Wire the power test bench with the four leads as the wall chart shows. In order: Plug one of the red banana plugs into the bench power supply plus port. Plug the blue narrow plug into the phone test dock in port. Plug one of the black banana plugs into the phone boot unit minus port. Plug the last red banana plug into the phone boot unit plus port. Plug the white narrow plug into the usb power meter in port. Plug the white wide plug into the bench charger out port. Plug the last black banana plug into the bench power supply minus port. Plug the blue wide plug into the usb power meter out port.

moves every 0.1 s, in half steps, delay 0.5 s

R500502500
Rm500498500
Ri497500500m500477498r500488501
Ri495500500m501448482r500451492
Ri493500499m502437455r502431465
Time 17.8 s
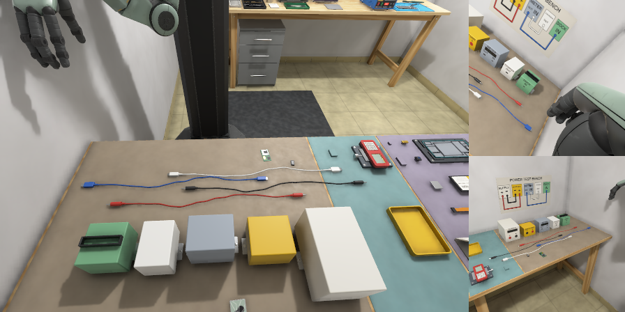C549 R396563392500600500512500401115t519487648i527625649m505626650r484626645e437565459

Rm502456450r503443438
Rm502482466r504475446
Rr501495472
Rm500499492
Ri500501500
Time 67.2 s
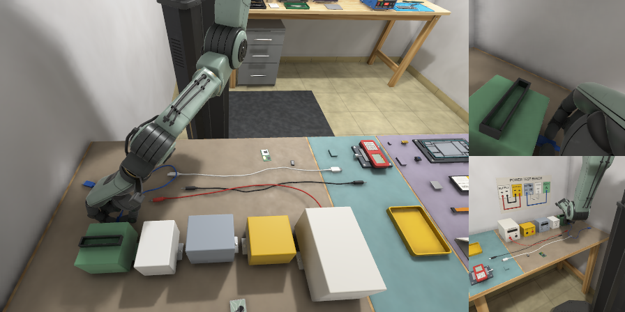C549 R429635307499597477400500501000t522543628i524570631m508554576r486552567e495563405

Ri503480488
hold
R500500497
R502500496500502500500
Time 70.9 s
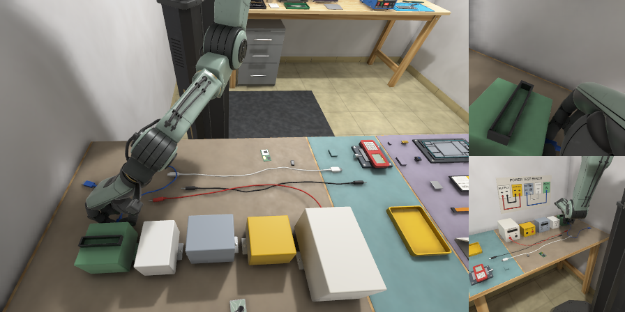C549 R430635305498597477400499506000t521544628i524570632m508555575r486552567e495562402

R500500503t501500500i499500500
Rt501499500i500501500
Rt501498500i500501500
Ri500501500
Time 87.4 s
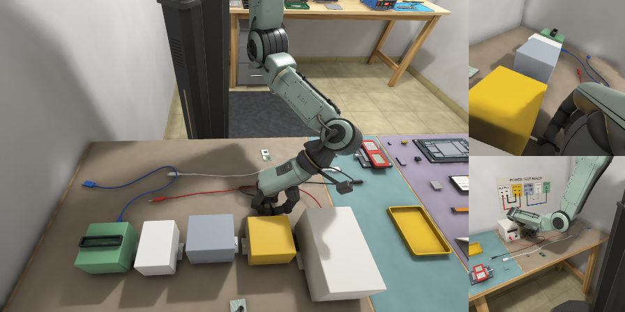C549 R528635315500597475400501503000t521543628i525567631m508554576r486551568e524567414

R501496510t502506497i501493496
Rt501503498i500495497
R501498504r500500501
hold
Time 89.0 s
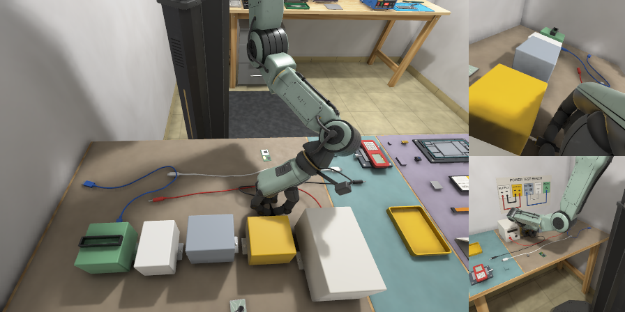C549 R528636315500597475400501503000t522542628i525567631m508554576r486551568e524567414

Rt502508497i502491495
Rr500500499
R500498500
R500498503i502490494
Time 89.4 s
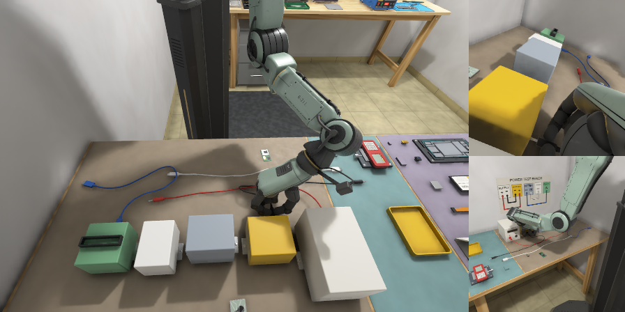C549 R528635315500597475400501503000t521543628i525567631m508554576r486551568e524567414

R498500510t502507497i501492495
R498502515496498501500t502504499i501494497r500501500
R498500515489498502500t501503499i500495497
R498502515480498502500r500500501
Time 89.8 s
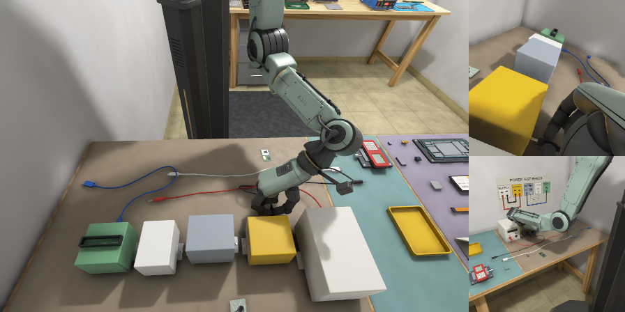C549 R528635315500597475400501503000t521543628i525567631m508554576r486551567e524567414

R499502517473496500500
R499502520469496499500t501504498
R499500520467496500500
R498502518469496502500
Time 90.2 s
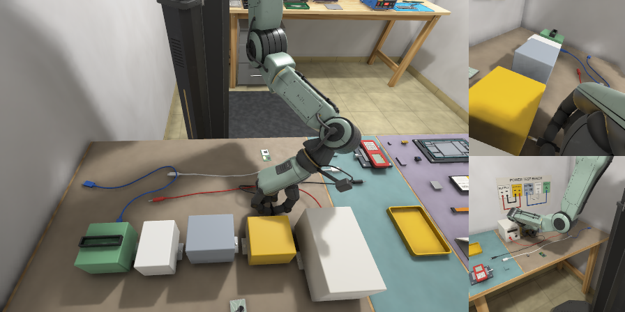C549 R528635316500596472400500503000t521543629i525567631m508554576r486552567e524568416

R498502515470496500500
R500502511476496500500t501504499i501495497
R500502508484498501500m500500501
R500502506492498500500
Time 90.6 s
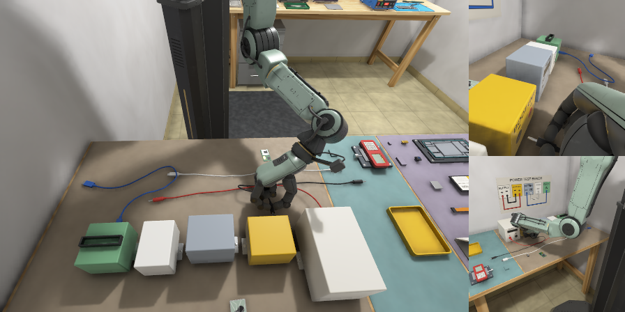C549 R528635318500589454400500500000t521543629i525567631m508554576r486552568e520570426

hold
hold
Rt501505498
Ri501494497m500500499
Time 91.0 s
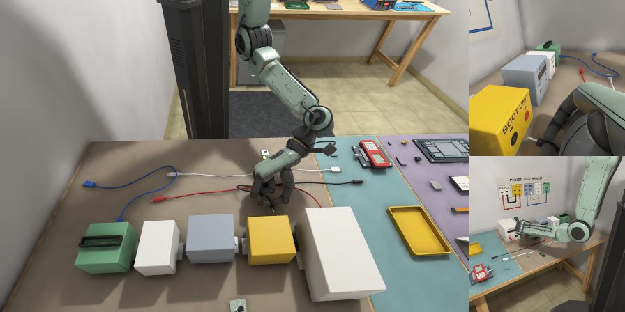C549 R527634320501578438400499497000t521543629i525567631m508554576r486552568e516572435

hold
Ri501494496
hold
hold
R500500500506502500500
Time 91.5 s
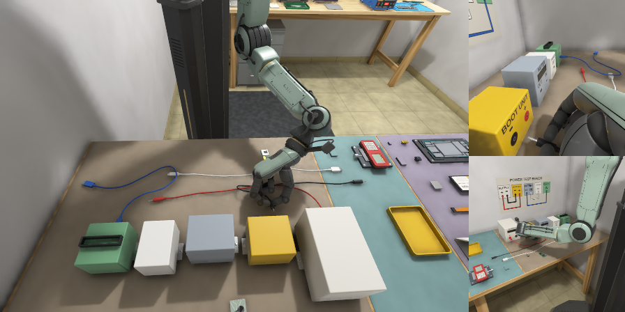C549 R528634320502577436400500496000t521543629i525567631m508554577r486552568e515572436

R500500497511502500500
R500498494518502499500
R502498493527502500500
R500496492530502500500t501506498r500500499
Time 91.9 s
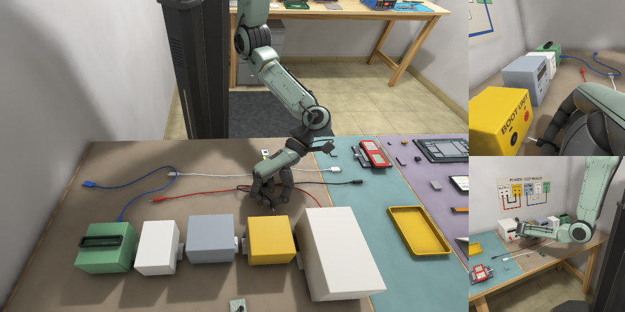C549 R528634320502577436400500496000t521543629i525567631m508554576r486552568e515572436

R500496489530504500500i502493496
R500498489530504500500i501494496
R500498492528502501500i502493496
R500500494521502499500t501505498i501494496
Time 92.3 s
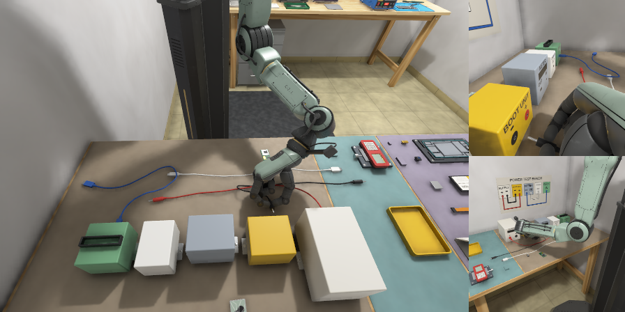C549 R528635320501582442400500498000t521543629i525567631m508554576r486552568e516571433

R500500494516502499500
hold
R500498500
hold
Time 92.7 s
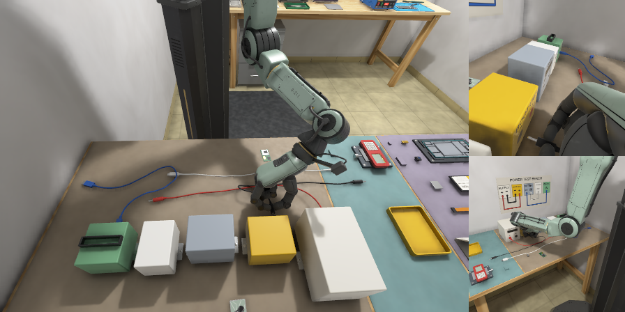C549 R528634318500593462400500500000t521543629i525567631m508554576r487552567e521570423

hold
hold
R500502500
R501502499
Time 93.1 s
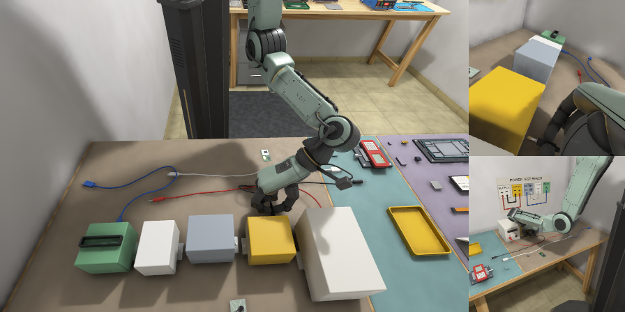C549 R528634316500596474400500501000t521543629i525567631m508554576r487552567e523568416

R500500497
R500500497
hold
R500500500
R500498500
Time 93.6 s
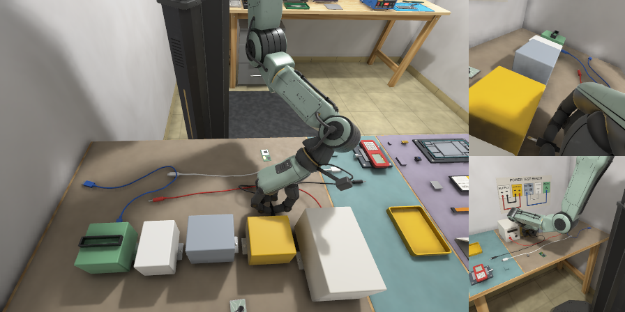C549 R528635316500596474400500501000t521543629i525567631m508554576r487552567e523568416

R500498500
R500500500
hold
hold
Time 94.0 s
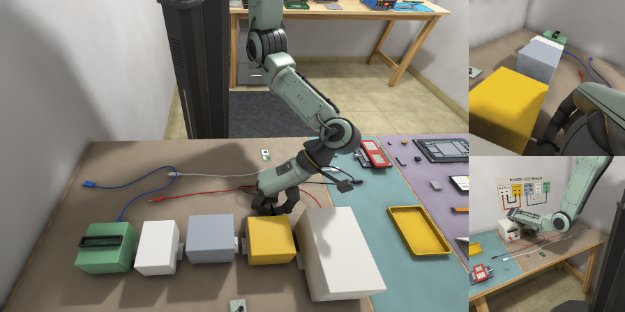C549 R528635315500596474400500501000t521543629i525567631m508554576r487552567e524567415

Rt501507497i502492495r500500501
R500500500t501512495i502488493m500500501
Rt502516492i503484490
R499500499t503518491i504482488
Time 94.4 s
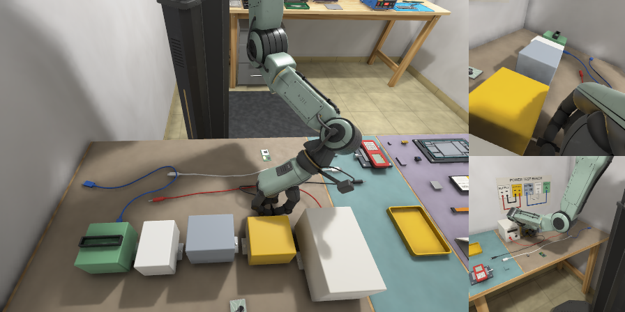C549 R528635315500596474400500501000t521543629i525567631m508554576r487552567e524567415

R499502499t503519489i504480486m500500499
R499500496
R500500494
R500500492r500500499
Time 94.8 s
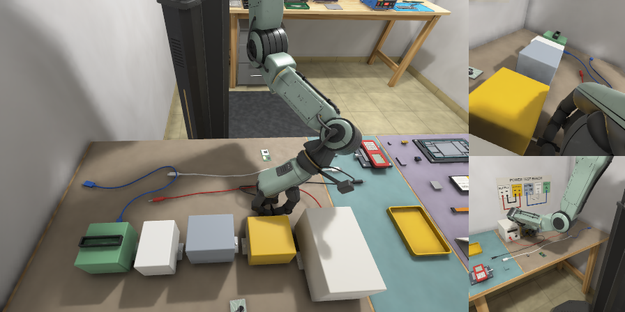C549 R528635314500596474400500501000t521543628i525567631m508554576r486552568e524567414

R502500493
R502498493
R500498492
R502498490
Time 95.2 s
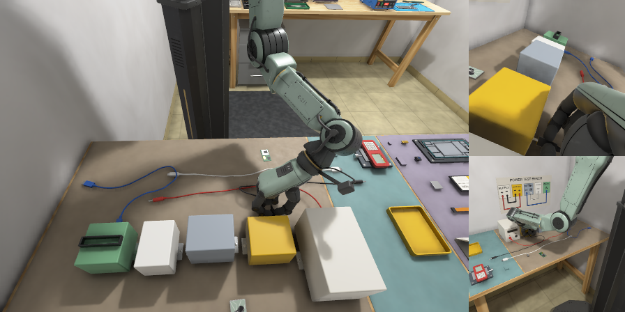C549 R528635314500596474400500501000t521544628i525567631m508554576r486552568e524567414

R503498489
R503498486
R503498486
R504498483t506518491
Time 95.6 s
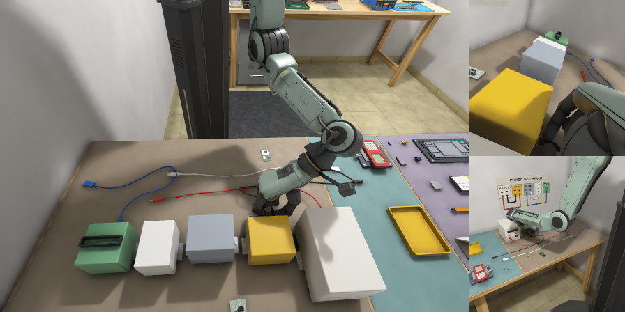C549 R528635313500596474400500501000t520544628i526567631m508554576r487552567e525567413

R503498486
R502498487t506519490i503481488
R502498485
R504498483
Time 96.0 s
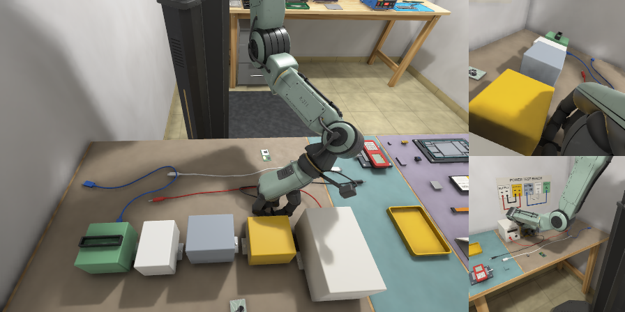C549 R528635312500597474400500501000t519544628i525567631m508554576r487552567e525566412

R504498483
hold
hold
R502498490
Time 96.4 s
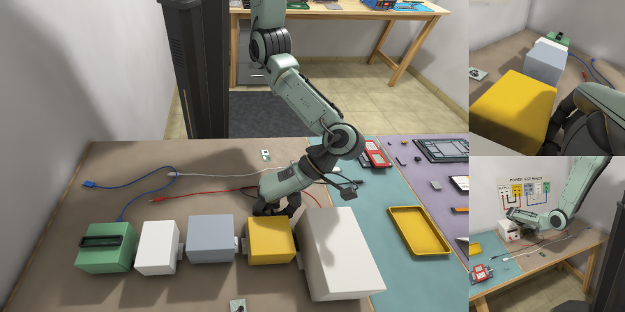C549 R528635311500597474400500501000t519544628i525567631m508554576r487552567e525566410

R502500496
R500500500
R498500504
R500500506
R500500506
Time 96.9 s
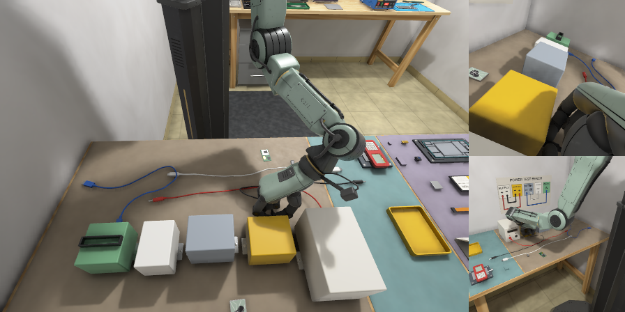C549 R528635311500597474400500501000t518545628i525567631m508554576r487552567e526566410

Rt505515492i503484490
Rt504511494i502488492m500501498r500501499
R498500504t503508496i501491495m500500499
hold
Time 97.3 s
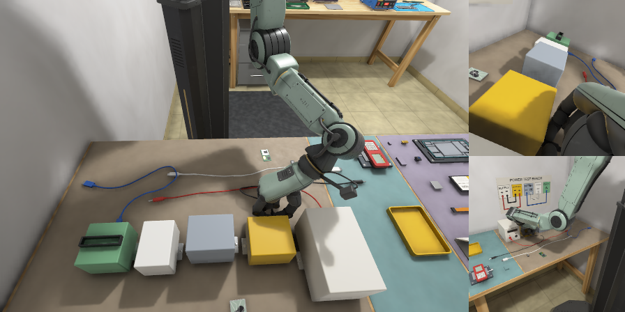C549 R528635311500596473400500501000t519544628i525567631m508554576r487552567e525566411

Rr500500501
hold
R500502506
hold
R500500506t502510495i502490494m500500501
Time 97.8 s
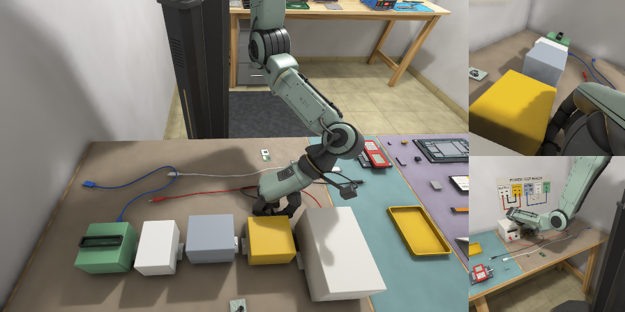C549 R528635311500596474400500501000t520544628i524567631m508554575r486552566e525566412

Rt503512494i503488493
Rt503514493i503486492
Ri502487492
Rt502510495i500490494m500500499
R500500503
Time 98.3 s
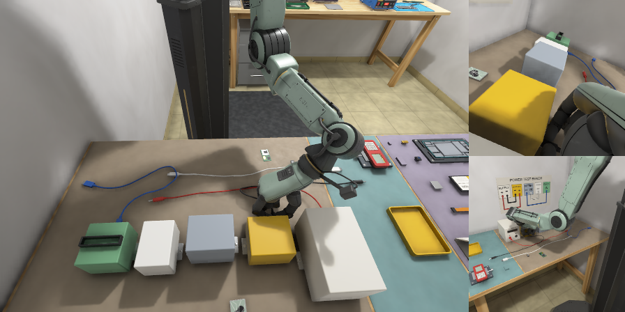C549 R528635311500596474400500501000t520544628i524567631m508554575r486552567e525566412

R500500497t502511494i500489493
Rt501506497i501494497
Rt501500500i501500500m500500501
R500500500t501499500
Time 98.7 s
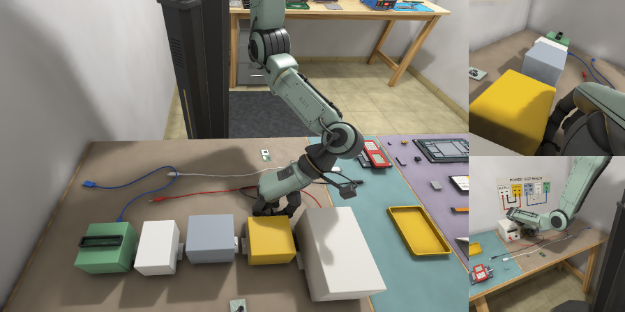C549 R528635312500596474400500501000t521544628i527567631m508554576r486552567e525566412

Rt501499500i501501500
Rt501499500i501501500
Rt500498500i500501500
Rt500495500i500505500r500500501
